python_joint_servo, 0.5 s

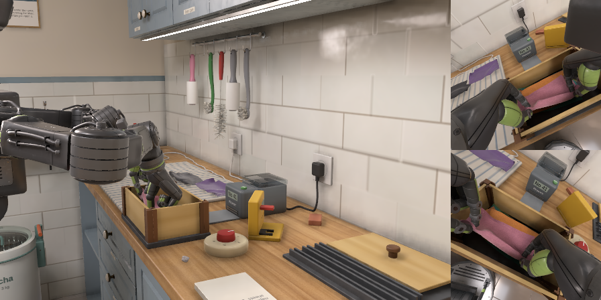R joints 79 73 -85 129 -109 73 -108, 376 -243 51, -29 23 -93, 94 -14 -32, 0, tips 16 41 123, 16 55 124, 7 45 63, -11 43 56, -22 42 51. L joints 82 9 -85 108 55 -83 96, 400 -117 85, -17 -23 -96, -98 15 14, 0, tips 15 -39 124, 16 -54 125, 7 -45 63, -10 -43 56, -22 -42 51. Torso joints 436. Base. Camera -85 -1236 406, 56 81 -17, 82 -57 -1
right.servo_j([1.383, 1.278, -1.476, 2.257, -1.903, 1.269, -1.888])
right.gripper.move(0.000)
right.move_thumb(0.016, 0.041, 0.123)
right.move_index(0.016, 0.055, 0.124)
right.move_middle(0.007, 0.045, 0.063)
right.move_ring(-0.011, 0.043, 0.056)
right.move_little(-0.022, 0.042, 0.051)
left.servo_j([1.438, 0.164, -1.478, 1.891, 0.957, -1.455, 1.668])
left.gripper.move(0.000)
left.move_thumb(0.015, -0.039, 0.124)
left.move_index(0.016, -0.054, 0.125)
left.move_middle(0.007, -0.045, 0.063)
left.move_ring(-0.010, -0.043, 0.056)
left.move_little(-0.022, -0.042, 0.051)
torso.move(0.436)
base.move(0.000, 0.000, 0.000)

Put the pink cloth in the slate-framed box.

right.servo_j([1.382, 1.279, -1.476, 2.259, -1.904, 1.269, -1.886])
right.gripper.move(0.010)
right.move_thumb(0.015, 0.028, 0.124)
right.move_index(0.015, 0.066, 0.125)
right.move_middle(0.006, 0.043, 0.073)
right.move_ring(-0.010, 0.041, 0.062)
right.move_little(-0.021, 0.039, 0.058)
left.servo_j([1.438, 0.165, -1.478, 1.891, 0.958, -1.455, 1.667])
left.gripper.move(0.010)
left.move_thumb(0.015, -0.028, 0.124)
left.move_index(0.014, -0.065, 0.126)
left.move_middle(0.006, -0.043, 0.073)
left.move_ring(-0.010, -0.041, 0.062)
left.move_little(-0.022, -0.039, 0.057)
